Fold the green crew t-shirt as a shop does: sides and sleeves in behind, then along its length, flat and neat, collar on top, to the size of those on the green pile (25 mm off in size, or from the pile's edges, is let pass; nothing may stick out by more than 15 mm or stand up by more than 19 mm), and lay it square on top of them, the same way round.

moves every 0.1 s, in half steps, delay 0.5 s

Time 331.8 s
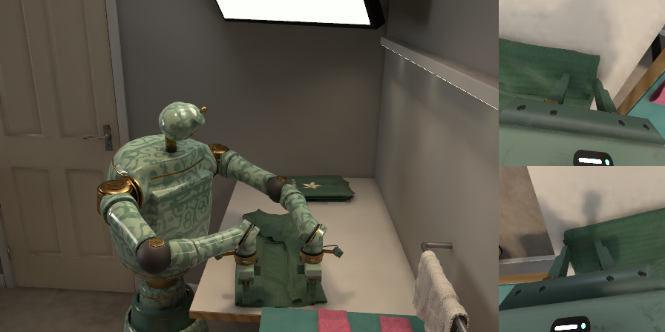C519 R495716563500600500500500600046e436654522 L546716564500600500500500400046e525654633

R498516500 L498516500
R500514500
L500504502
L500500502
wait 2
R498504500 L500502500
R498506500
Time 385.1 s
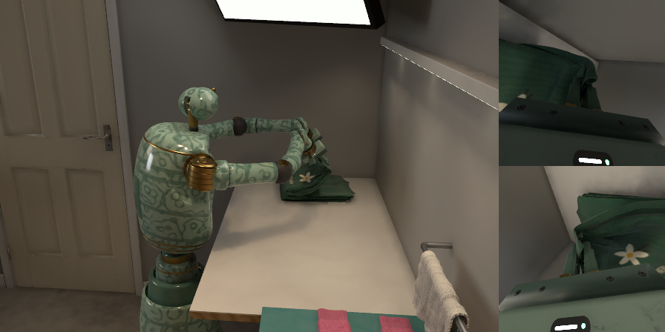C519 R589678758562570536425566502009e528652672 L592677811562570536575434498008e487642806

R514532499500498496500 L516532498500500496500
R514530499 L514532499
R512524499500500498500 L512526499
R508516499500500498500 L508518499500500498500
R504508498 L504506500
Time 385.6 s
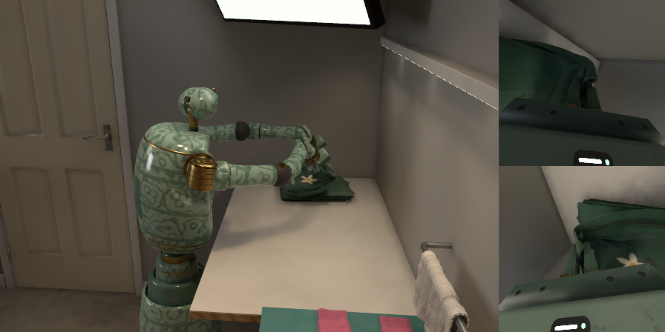C519 R594686757564568536427568502009e527655673 L596685810564568536573432498008e490646802

hold
hold
hold
hold
R496496500 L498496500
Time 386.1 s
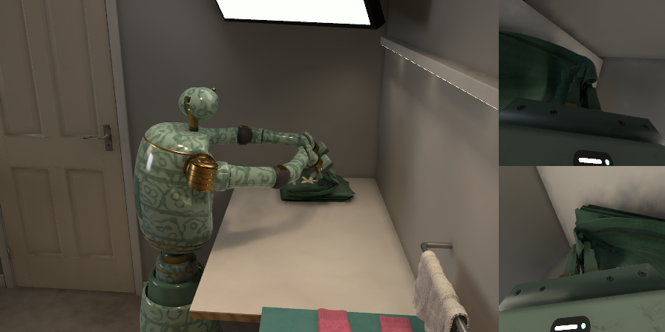C519 R597693757565567536428569501009e526658674 L600692810565567536572431498008e492650798

R490486501 L490488499
R484474500500500500500 L482476500500498500500
R476462498500500502500 L472462501500498502500e483476530
R470456499500500504500 L468454501e479470534
R466454501 L464454502500500504500
R466454501500500504500 L462454502501500506500
R466454501500500504500e508474495 L464454502
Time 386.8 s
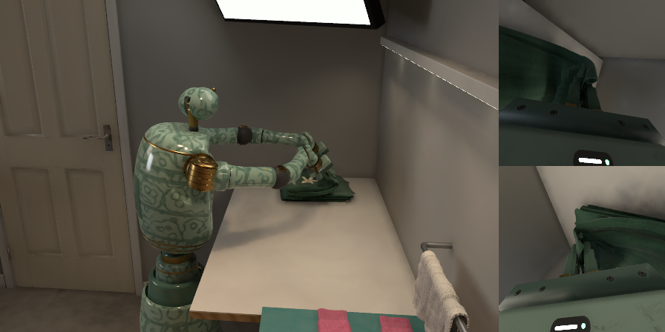C519 R596691757565567536428569502009e527657673 L599691810565567536572431498008e491649800

R464456502498500504500e504476498 L464454502498500504500
R460460502e502486498 L460456504498500504500
R458460502500500502500e504486498 L458458502500500504500
R458460500500500502500 L458458502
R460460500 L458460500500498502500
